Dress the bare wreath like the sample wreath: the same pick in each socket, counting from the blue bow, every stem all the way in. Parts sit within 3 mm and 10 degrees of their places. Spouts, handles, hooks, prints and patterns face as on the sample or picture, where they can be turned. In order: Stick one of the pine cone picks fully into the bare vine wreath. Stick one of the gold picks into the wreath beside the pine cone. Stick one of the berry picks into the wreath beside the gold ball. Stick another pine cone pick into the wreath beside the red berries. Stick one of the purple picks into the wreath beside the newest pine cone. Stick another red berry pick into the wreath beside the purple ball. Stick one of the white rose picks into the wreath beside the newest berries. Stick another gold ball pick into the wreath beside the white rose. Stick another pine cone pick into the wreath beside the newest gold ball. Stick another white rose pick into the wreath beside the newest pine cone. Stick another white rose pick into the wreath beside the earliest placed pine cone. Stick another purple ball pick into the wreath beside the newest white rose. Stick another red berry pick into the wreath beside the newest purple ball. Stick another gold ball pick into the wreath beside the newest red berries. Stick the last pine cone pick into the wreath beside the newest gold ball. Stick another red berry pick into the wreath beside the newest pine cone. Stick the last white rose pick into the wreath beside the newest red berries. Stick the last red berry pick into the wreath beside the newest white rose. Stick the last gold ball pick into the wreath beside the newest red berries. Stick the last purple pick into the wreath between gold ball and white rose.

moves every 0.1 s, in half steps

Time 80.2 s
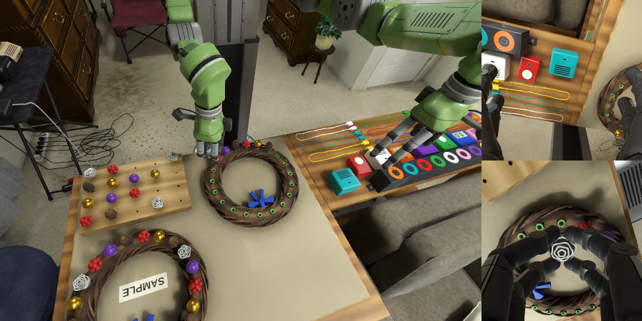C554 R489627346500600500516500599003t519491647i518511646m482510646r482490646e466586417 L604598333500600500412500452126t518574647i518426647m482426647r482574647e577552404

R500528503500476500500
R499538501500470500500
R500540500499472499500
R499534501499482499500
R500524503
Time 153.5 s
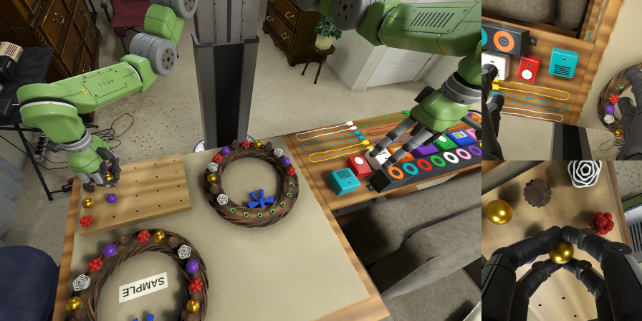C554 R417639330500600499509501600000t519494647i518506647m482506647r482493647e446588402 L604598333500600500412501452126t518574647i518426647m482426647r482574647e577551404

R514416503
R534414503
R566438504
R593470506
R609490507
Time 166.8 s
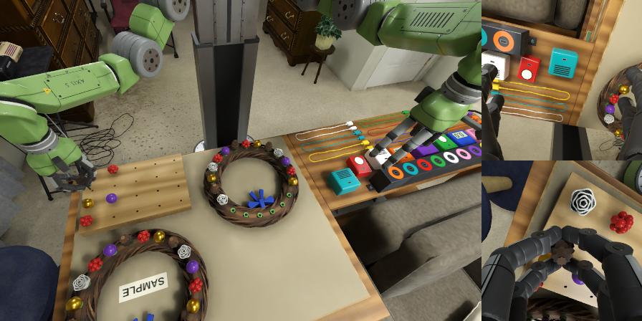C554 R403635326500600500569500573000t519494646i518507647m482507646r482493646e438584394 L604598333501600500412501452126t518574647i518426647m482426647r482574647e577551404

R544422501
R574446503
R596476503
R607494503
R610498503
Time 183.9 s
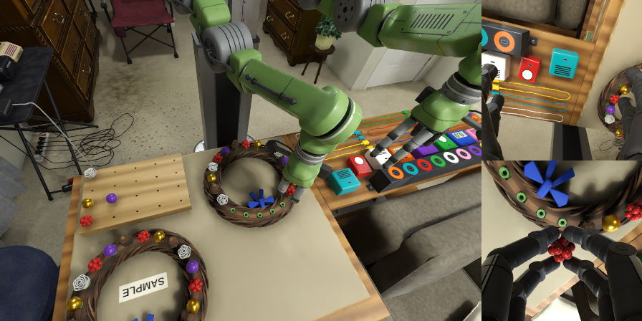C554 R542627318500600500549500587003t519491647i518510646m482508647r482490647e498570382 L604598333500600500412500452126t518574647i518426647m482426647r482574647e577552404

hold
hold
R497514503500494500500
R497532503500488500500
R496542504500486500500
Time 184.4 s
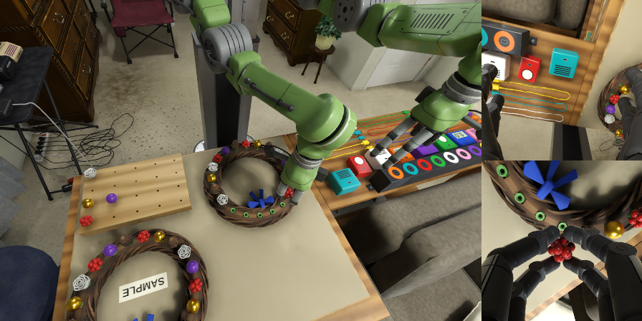C554 R542632319500600500544500590003t519491647i518510646m482508647r482490647e498571382 L604598333500600500412500452126t518574647i518426647m482426647r482574647e577552404

R497542503499486499500
R499534501
R497524503
R497516503
R497514503i500493497m500492497
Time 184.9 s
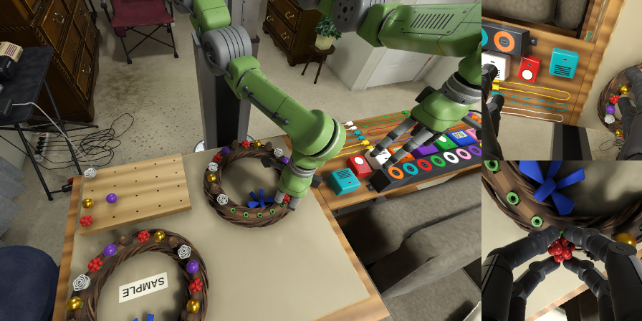C554 R542639318500600500539500592003t519491647i518510646m482508647r482490647e497572382 L604598333500600500412500452126t518574647i518426647m482426647r482574647e577552404

Rt499502499i500496498m500496498r500504498
R497504503t499497499i500502499m500503499r500498499
Rt499493500i500506500m500507500r500494500
Rt500493500i500507501m500508500r500493500
Rt500493501i500507501m500508501r500493501
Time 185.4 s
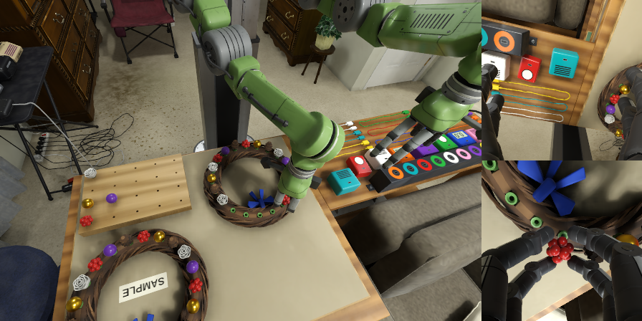C554 R542640318500600500539500592014t519484646i518515646m482515647r482485646e497572382 L604598333500600500412500452126t518574647i518426647m482426647r482574647e577552404

Ri500503500m500504500
Rt500499500i500501500m500501500r500499500
Rt500501500
Rr500501500
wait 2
R497472503
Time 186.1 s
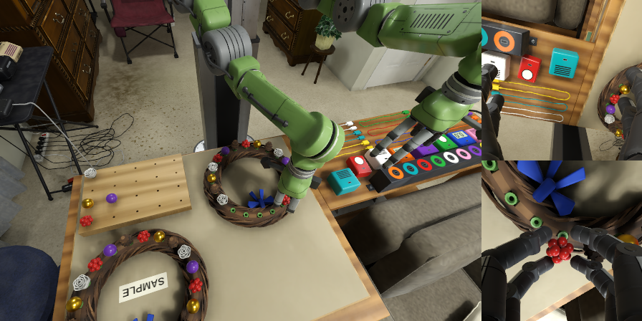C554 R542640319500600500540500592018t519483647i518517647m482517647r482483647e497572382 L604598333500600500412500452126t518574647i518426647m482426647r482574647e577552404

R499450501t500503500i500497500m500497500r500503500
R504456496t500505500i500495500m500495500r500505500
R510476490t500505500m500495500r500505500
R513490490t500505500i500495500m500495500r500505500
R514496494t500505500i500495500m500495500r500505500
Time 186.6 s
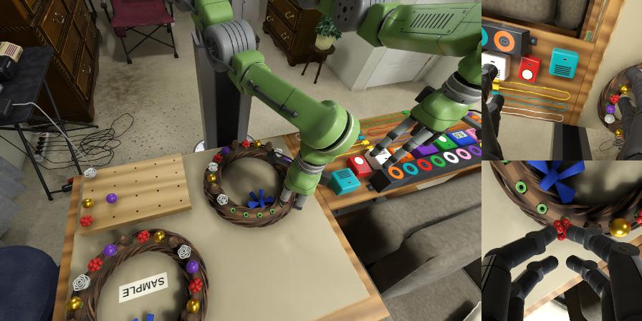C554 R544632316500600500540500592006t519489647i518512647m482512647r482489647e499568380 L604598333500600500412500452126t518574647i518426647m482426647r482574647e577552404

R507502499t500505500i500495500m500495500r500505500
R501506501t500505500i500495500m500494500r500506500
R497508503t500504500i500495500m500495500r500505500
R497510503t500503499i500495498m500495498r500505498
R499516507t500508497i500490496m500489495r500511495
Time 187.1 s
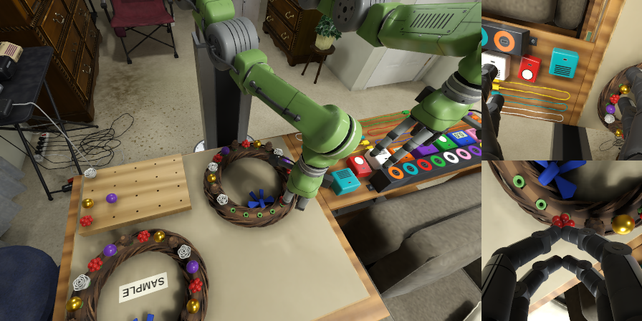C554 R545634316500600500540500592000t519493647i518506646m482506647r482494647e500567379 L604598333500600500412500452126t518574647i518426647m482426647r482574647e577552404

R500524511t500505498i500494498m500493497r500507497
R499526510
R497526506t500508496i500490496m500490495r500510495
R496522504t500510495i500486494m500485493r500515493
R496518504
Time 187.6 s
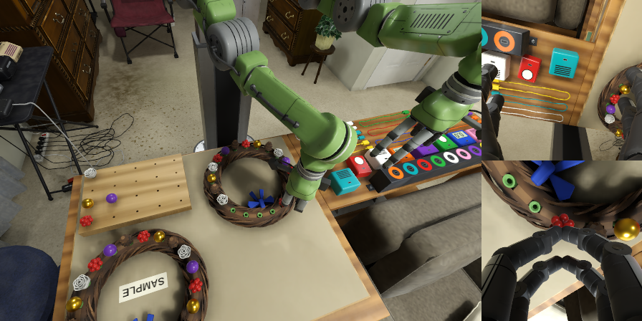C554 R546639317500600500540500592000t519495646i518506646m482506646r482495646e501567380 L604598333500600500412500452126t518574647i518426647m482426647r482574647e577552404

R494512503
hold
hold
hold
R493496504
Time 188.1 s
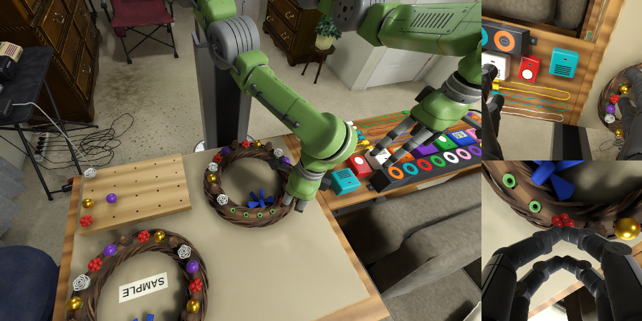C554 R546639317500600500540500592000t519495646i518506646m482506647r482495647e501566379 L604598333500600500412500452126t518574647i518426647m482426647r482574647e577552404

R489478506m500487494r500514494
R466464506500504500500t500504498i500492496m500492496r500508496
R436460513500510500500t500494500i500503499m500504499r500496499
R408474519500514500500t500488500i500511500m500511500r500488500
R394488519500514500500t500489500i500512500m500512500r500488500
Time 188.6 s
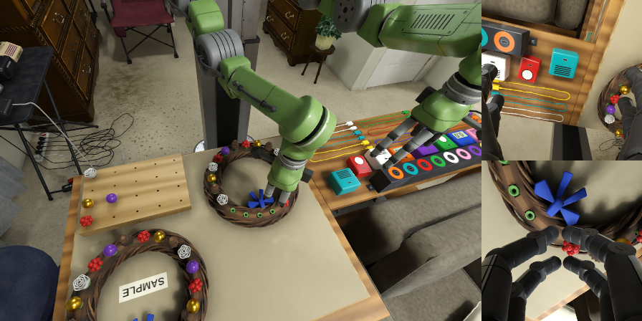C554 R532632319500600499546501589007t519487646i518511646m482511646r482489646e493575385 L604598333500600500412500452126t518574647i518426647m482426647r482574647e577552404

R387498517501514501500i500510501
R388502516501514501500
R390502517501514501500
R390500517501514501500
R388500519501514501500
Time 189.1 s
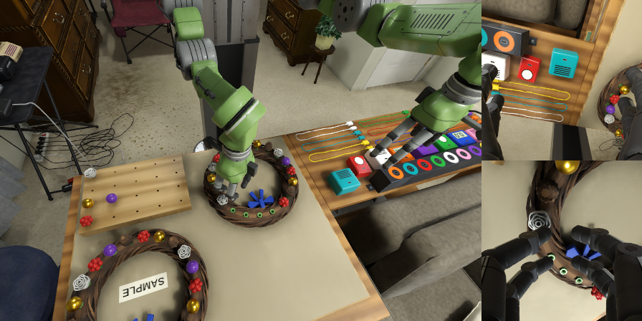C554 R503632323501600499557500582019t519482647i518518647m482518646r482482646e477585393 L604598333500600500412500452126t518574647i518426647m482426647r482574647e577552404

R388500519501514501500
R388500519501514501500
R390500517501514501500
R390500517501514501500
R390500517501514501500
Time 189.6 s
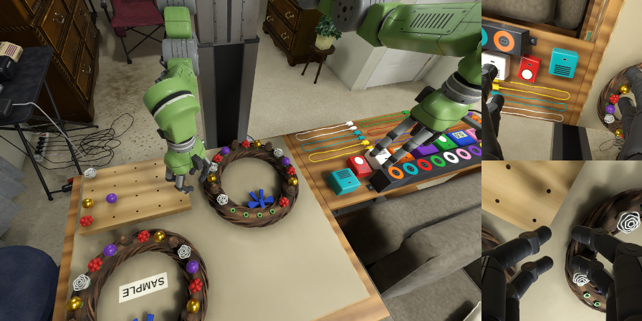C554 R474632327501600500567500574019t519482647i518518647m482518646r482482646e465589401 L604598333500600500412500452126t518574647i518426647m482426647r482574647e577552404

R390500517501514501500
R391498516499514501500
R393498517499512501500
R391498519501512501500
R391500519501514501500
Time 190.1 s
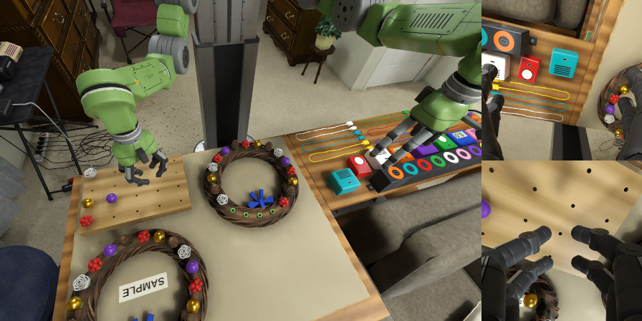C554 R445632331501600500575499566019t519482647i518518647m482518646r482482646e456590405 L604598333500600500412500452126t518574647i518426647m482426647r482574647e577552404

R393500517500514503500
R393498517500514503500
R393498517501514501500
R393498517500514500500
R395500517499514501500
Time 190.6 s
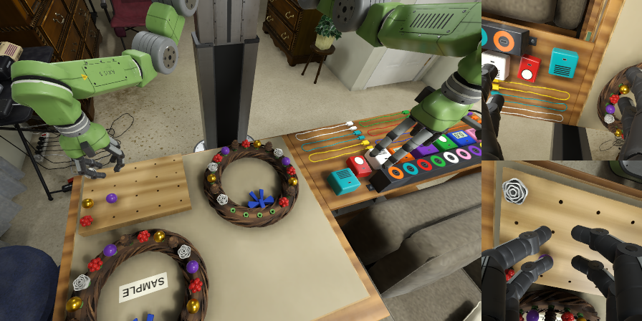C554 R416632335501600500583499555019t519482647i518518647m482518646r482482646e447588404 L604598333500600500412500452126t518574647i518426647m482426647r482574647e577552404

R398504517500514503500
R408512516500512503500
R438524511499512501500
R470530507499512501500
R490520504
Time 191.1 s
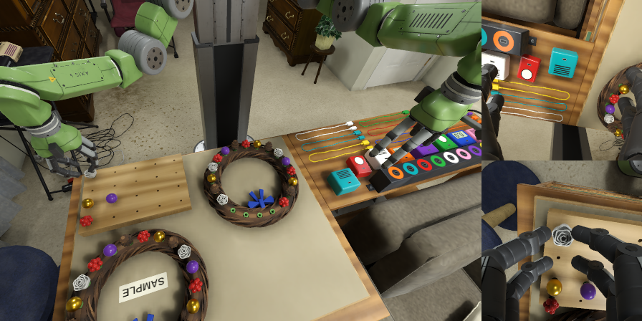C554 R399638338501600500589499546019t519482647i518518647m482518646r482482646e439588402 L603598333501600500412501452126t518574647i518426647m482426647r482574647e577552404

R500506503500504503500
hold
R503498503500500500500
hold
hold
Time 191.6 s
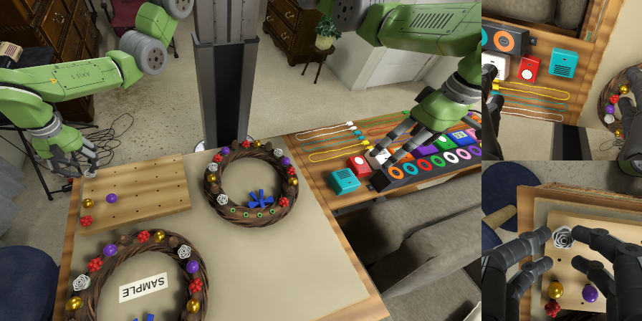C554 R399639338500600500589500545019t519482647i518518647m482518646r482482646e439588402 L604598333500600500412501452126t518574647i518426647m482426647r482574647e577552404

hold
hold
R503496503
R506496503
hold
hold
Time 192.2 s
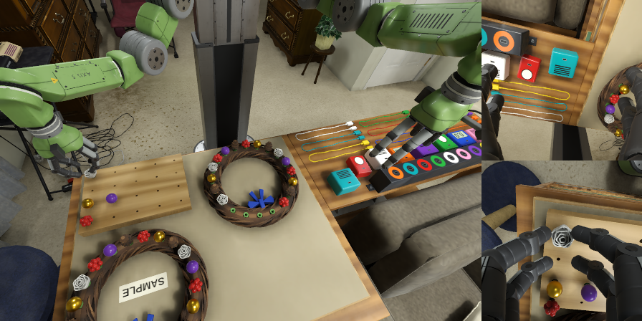C554 R399638338500600500589500545019t519482647i518518647m482518646r482482646e439588402 L604598333500600500412501452126t518574647i518426647m482426647r482574647e577552404

hold
R500514503
R500526503
R500528503
R501524501t500503500i500497500m500498500r500503500
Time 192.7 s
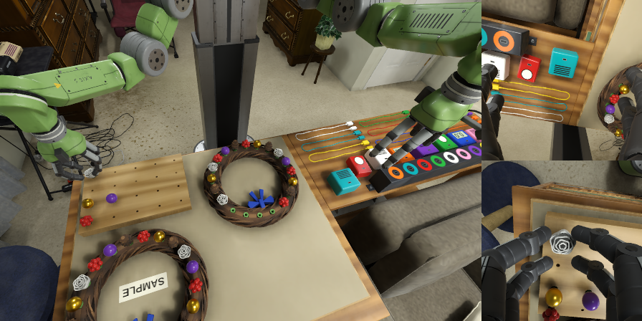C554 R399643338500600500589500545019t519482647i518518647m482518646r482482646e440589403 L604598333501600500412501452126t518574647i518426647m482426647r482574647e577552404

R501514501t500505500i500495500m500495500r500505500
R501508504t500505500
Rt500505500i500495500m500495500r500505500
Rt500505500i500495500m500495500r500505500
Rt500505500i500499500m500495500r500500499
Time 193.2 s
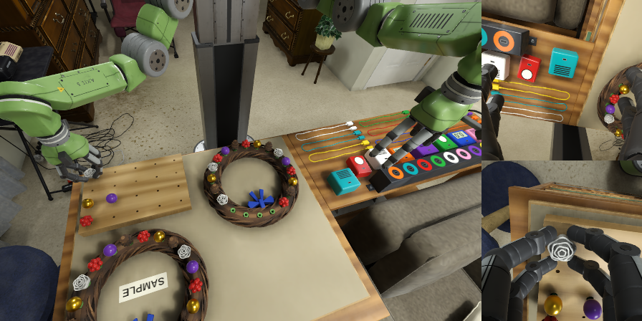C554 R399645338500600500589500545008t519488647i518513647m482513647r482487647e440590403 L604598333501600500412501452126t518574647i518426647m482426647r482574647e577552404

R501498501t500502499i500496499m500497499r500503499
Rt500504498i500492497m500493497r500508497
Ri500492496m500494497
Rt499505498i500492497m500493498r500508498
R500494503m500494498
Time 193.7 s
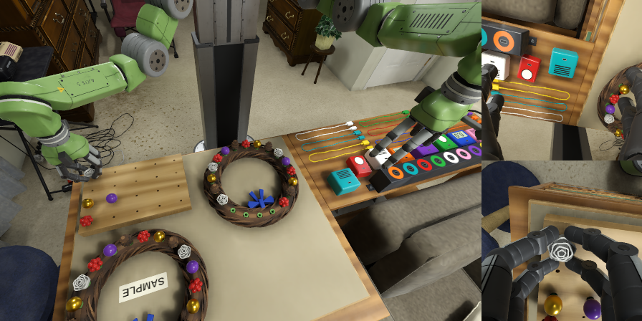C554 R399645338500600500589500545004t519490646i518511646m482511646r482489646e440590403 L604598333501600500412501452126t518574647i518426647m482426647r482574647e577552404

R500482503i500494498
R500466503
R501446501
R504430501
R523420500
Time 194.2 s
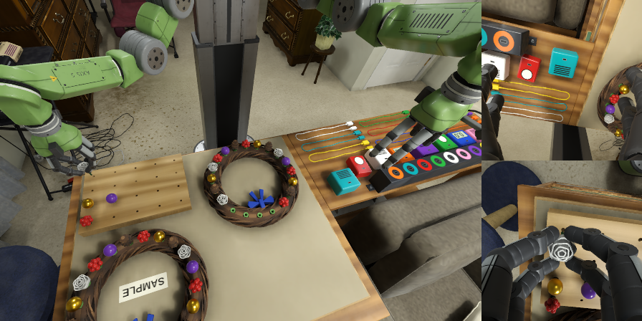C554 R399635338500600500589500545004t519490646i518511646m482511646r482489647e439587402 L604598333501600500412501452126t518574647i518426647m482426647r482574647e577552404

R545422494
R576446489
R599476483
R609494481
R609498481
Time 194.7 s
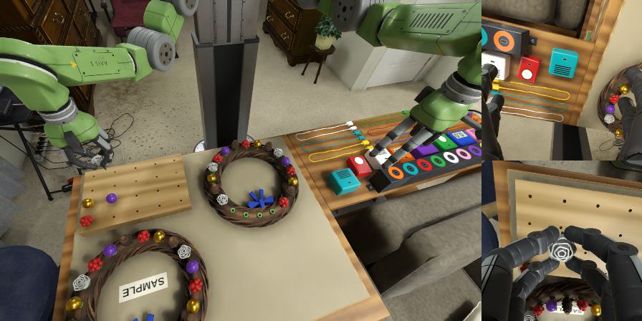C554 R419624334499600500589501545004t519490646i518511646m482511646r482489647e447585402 L604598333501600500412501452126t518574647i518426647m482426647r482574647e577552404

R610498483
R609498481
R607498483
R607498483
R609500481
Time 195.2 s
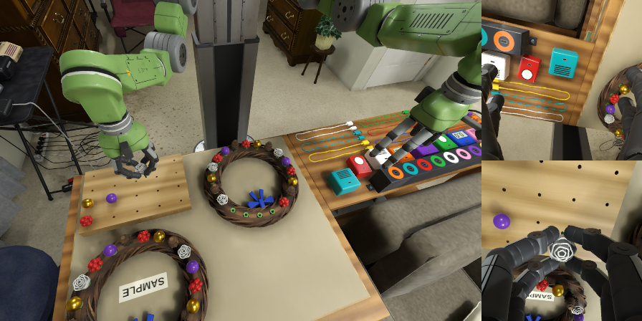C554 R448624329499600500589501545004t519490646i518511646m482511646r482489647e456586401 L604598333501600500412501452126t518574647i518426647m482426647r482574647e577552404

R609500481
R607496483
R607496483
R607498483
R607498483
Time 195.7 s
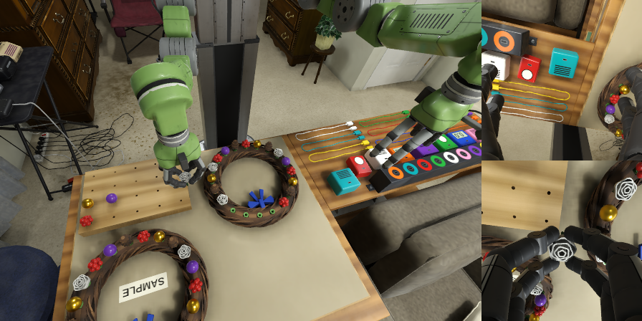C554 R477624323499600500589501545004t519490646i518511646m482511646r482489647e466586396 L604598333501600500412501452126t518574647i518426647m482426647r482574647e577552404

R607498483
R606496481
R606496481
R605498483
R605498483
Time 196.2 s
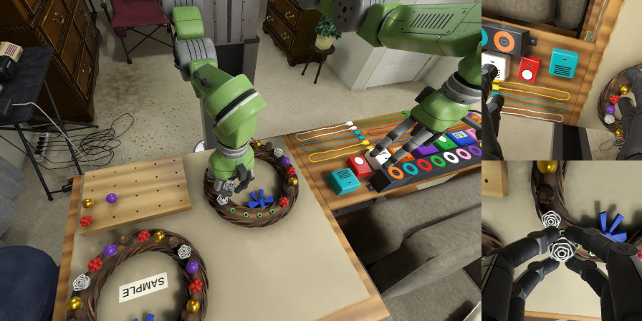C554 R506624318499600501589501545004t519490646i518511646m482511646r482489647e479582387 L604598333501600500412501452126t518574647i518426647m482426647r482574647e577552404

R607496483
R605496483
R595500484
R569510487
R541516493
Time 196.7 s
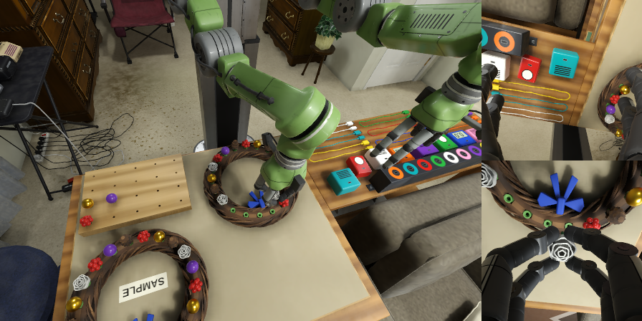C554 R532625313499600501589501545004t519490646i518511646m482511646r482489647e493572380 L604598333500600500412500452126t518574647i518426647m482426647r482574647e577552404

R516512499
R501504501
hold
R496498501
hold
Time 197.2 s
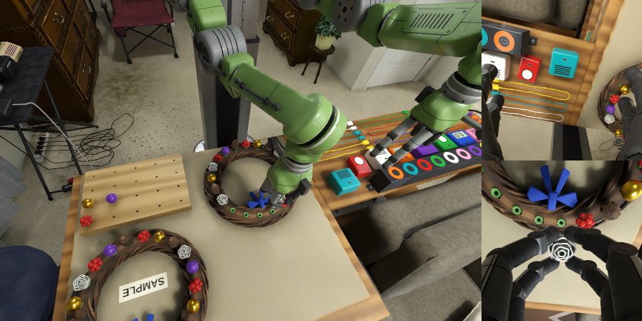C554 R534627313500600500589500545004t519490646i518511646m482511646r482489647e494571379 L604598333500600500412500452126t518574647i518426647m482426647r482574647e577552404

hold
R496498501
R493498501
hold
hold
hold
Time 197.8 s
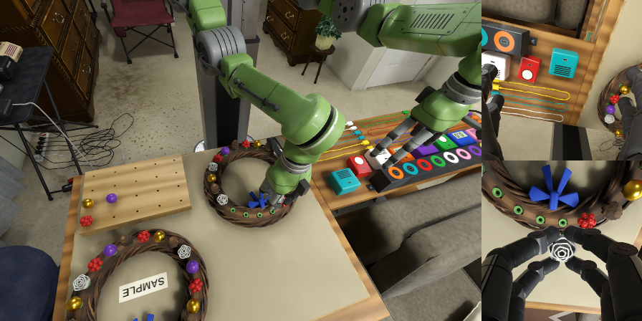C554 R534627313500600500589500545004t519490646i518511646m482511646r482489647e494571379 L604598333500600500412500452126t518574647i518426647m482426647r482574647e577552404

R499514501
R500528503
R499538504
R497540503
R497532503
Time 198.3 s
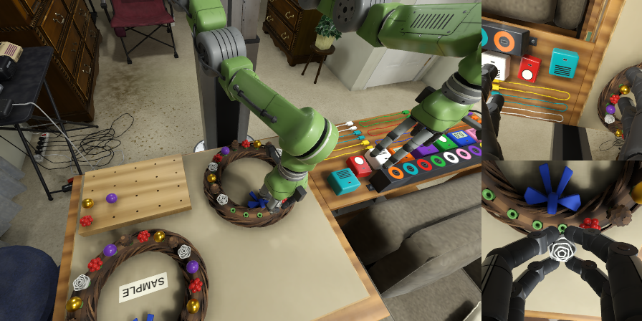C554 R534634313500600500589500545004t519490646i518511646m482511646r482489647e494572379 L604598333500600500412500452126t518574647i518426647m482426647r482574647e577552404

R499522501
R497516503
R499512504t500503499i500496499m500495498r500506498
R499508504t500501499i500499499m500498499r500502499
R497504503t500499500i500501500m500501500r500499500
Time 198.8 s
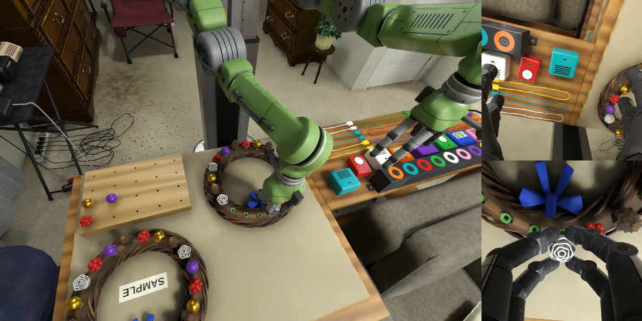C554 R534639313500600500589500545004t519490646i518511646m482511646r482489647e494572379 L604598333500600500412500452126t518574647i518426647m482426647r482574647e577552404

Rt500498500i500501500m500502500r500498500
Rt500498500i500502500m500502500r500498500
Rt500497500i500503500m500503500r500497500
Rt500494500i500506500m500505500r500495500
Ri500506500m500505500r500494500
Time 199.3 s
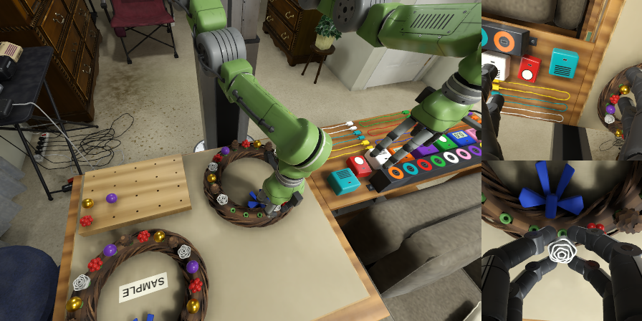C554 R534639313500600500589500545011t519486646i518514646m482515646r482486647e494572379 L604598333500600500412500452126t518574647i518426647m482426647r482574647e577552404

Ri500504500m500503500r500497500
Ri500501500m500501500
hold
hold
hold
R497478503
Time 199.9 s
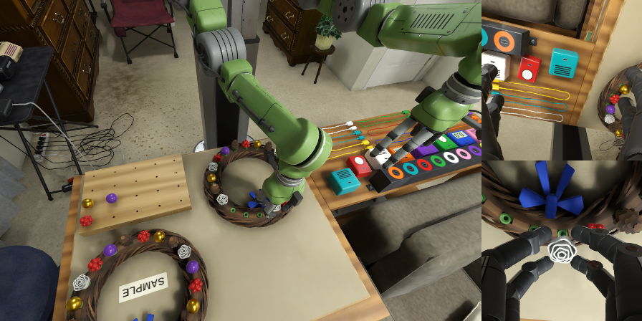C554 R534639313500600500589500545018t519483646i518517646m482517646r482483647e494572379 L604598333500600500412500452126t518574647i518426647m482426647r482574647e577552404

R499460501t500502500i500498500m500498500r500503500
R503462492t500504500i500496500m500496500r500505500
R506478483m500496500
R507490482t500504500i500496500m500496500r500505500
R504496487t500504500i500496500m500496500r500505500
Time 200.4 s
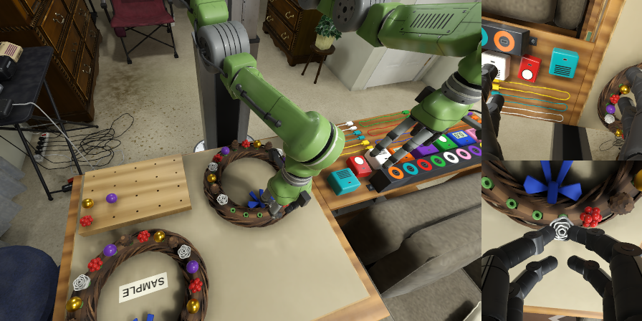C554 R535633309500600500589500545009t519488646i518513646m482513646r482488647e496567376 L604598333500600500412500452126t518574647i518426647m482426647r482574647e577552404

R503502494t499504500i500496500m500496500r500505500
R499504499t499504500i500496500m500495500r500505500
R497508503t500504500i500496500m500495500r500505500
R497512506t500504500i500496500m500495500r500504500
R497516506t500504500i500496500m500495500r500503500
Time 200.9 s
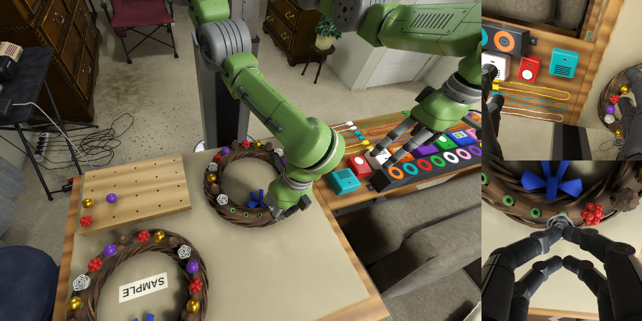C554 R536635308500600500589500545000t518493647i518508646m482508647r482494647e496565375 L604598333500600500412500452126t518574647i518426647m482426647r482574647e577552404

R497520508t500499500i500496501
R496526507t500502499i500497499m500496498r500505498
R497528506t500506497i500492496m500491495r500510495
R496524504
R496518504m500492496
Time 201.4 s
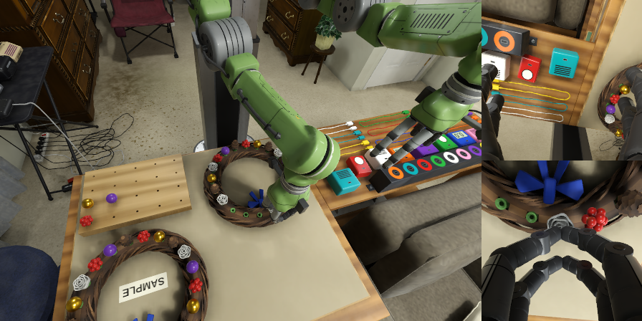C554 R536639309500600500589500545000t518494646i518506645m482506646r482495647e497565374 L604598333500600500412500452126t518574647i518426647m482426647r482574647e577552404

hold
Rt500506497i500493497m500491495r500511495
Rt500507497i500492497m500489495r500512495
Rt500508496i500491496m500488494r500513493
Ri500490496m500487494r500514493
R496510507
R496512507
R494514506
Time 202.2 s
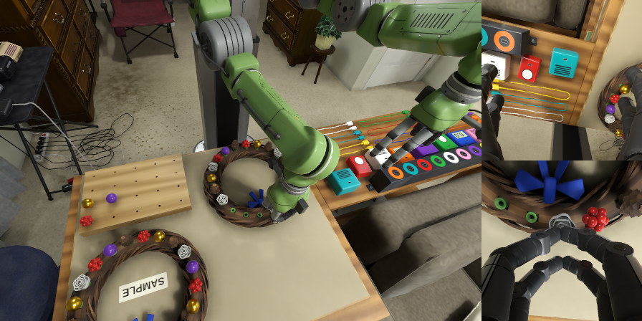C554 R536640309500600500589500545000t518494646i518505645m482506646r482495646e497564374 L604598333500600500412500452126t518574647i518426647m482426647r482574647e577552404

R494516506
hold
hold
R496498507
R490480507r500513494
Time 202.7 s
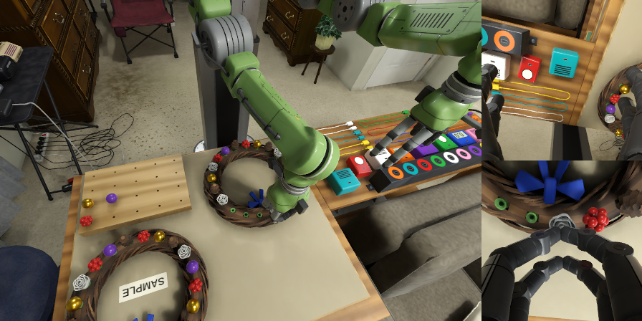C554 R536640309500600500589500545000t518494646i518505645m482506646r482495646e497564374 L604598333500600500412500452126t518574647i518426647m482426647r482574647e577552404

R467460501499504499500t500503498i500496498m500493496r500507496
R438454500499506499500t500494500i500505500m500504499r500496499
R408470502500508500500t500489501i500512501m500511500r500488500
R393488500500510500500t500489501m500511501r500488501
R384498497500510500500r500490501
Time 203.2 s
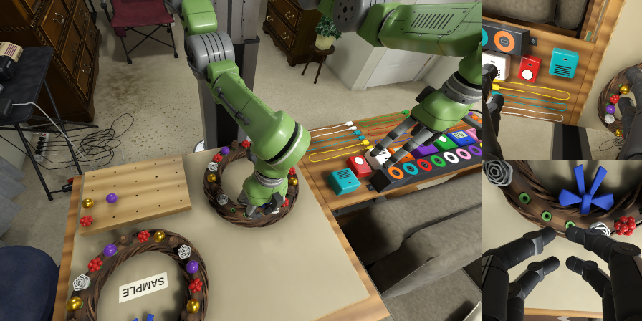C554 R519632308501600500592500540013t518485646i518514646m482514646r482487646e486575379 L604598333500600500412500452126t518574647i518426647m482426647r482574647e577552404

R387500495501508501500i500504501
R387500495501508501500
R388498496501508501500
R390498497501508501500
R390498497499510501500
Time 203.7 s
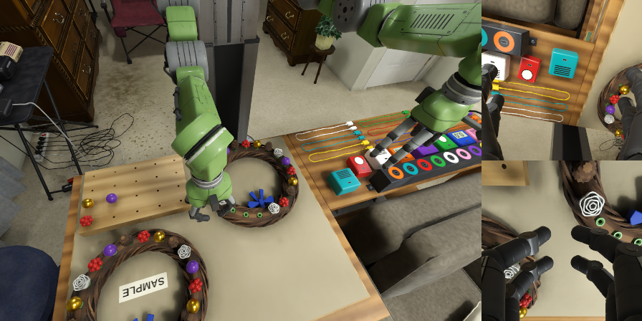C554 R489632306501600500594499533020t518482646i518518647m482518647r482482647e472581381 L604598333500600500412500452126t518574647i518426647m482426647r482574647e577552404

R388500499499510501500
R388498496501508501500
R388498496501508501500
R390498494500510500500
R390500497499510501500
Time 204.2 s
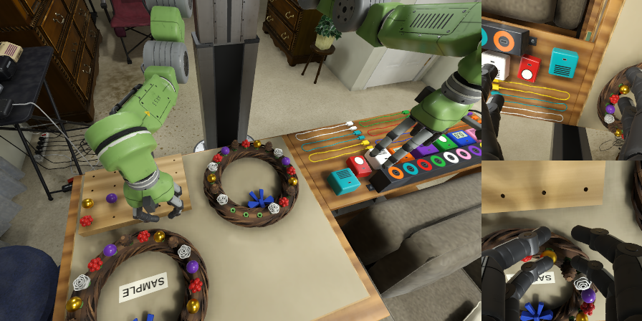C554 R460632305501600500597499524020t518482646i518518647m482518647r482482647e460581381 L604598333500600500412500452126t518574647i518426647m482426647r482574647e577552404

R390498497500508503500
R391498499501508501500
R390498497500508500500
R390498497499508501500
R391498496499510501500
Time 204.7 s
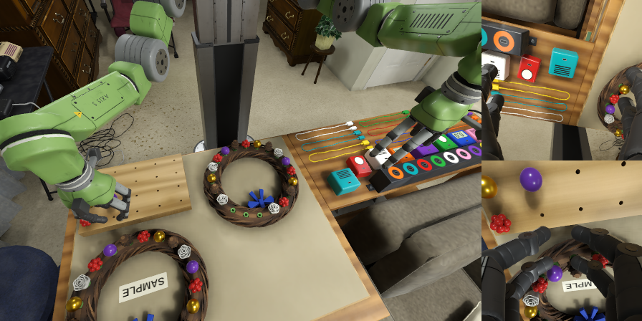C554 R430633303501600500599499517020t518482646i518518647m482518647r482482647e447578378 L604598333500600500412500452126t518574647i518426647m482426647r482574647e577552404

R397506496499510501500
R407514497499508501500
R441528500499508501500
R473534501499508501500
R494522503499506501500
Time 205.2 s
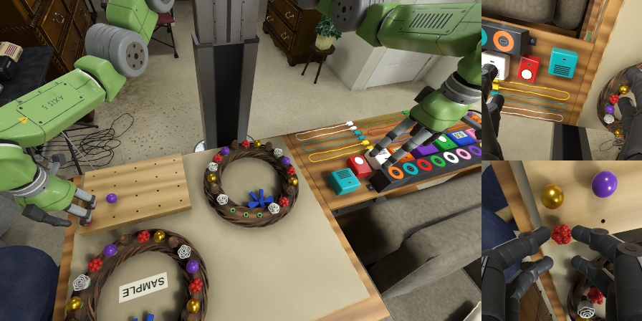C554 R410639302501600500600499509020t518482646i518518647m482518647r482482647e437572375 L603598333501600500412501452126t518574647i518426647m482426647r482574647e577552404

hold
hold
R504498504
R503502503
R501512501
